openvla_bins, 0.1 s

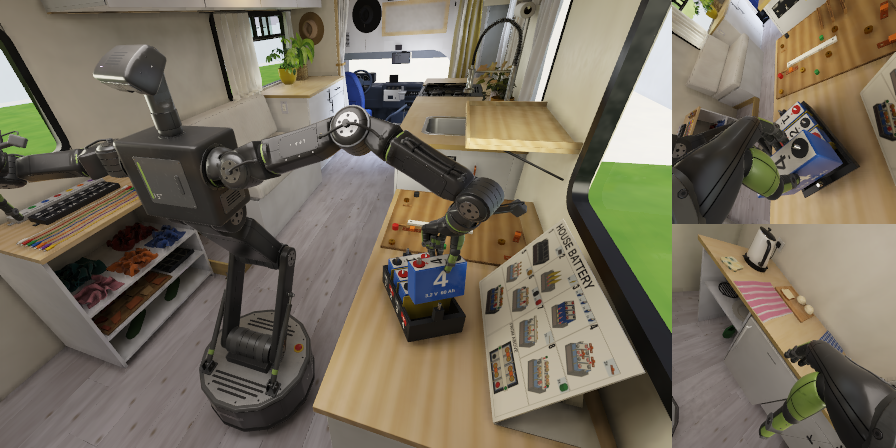R -759 14 682, 6 83 56, 7 56 -83, 96, tips 15 -12 123, 21 106 124, 4 106 125, -13 107 122, -28 104 102. L 255 88 733, -3 91 42, 14 42 -90, 41, tips 16 -19 125, 24 -75 125, 6 -75 125, -10 -43 56, -22 -42 51. Base. Camera 726, -7 -83 -56

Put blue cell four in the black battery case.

128 128 128 128 128 128 255 128 128 128 128 128 128 128 128 128 128 128 128 128 128 128 128 131 130 127 128 129 70 128 128 128 128 128 128 128 128 128 128 128 128 128 128 128 128 128 128
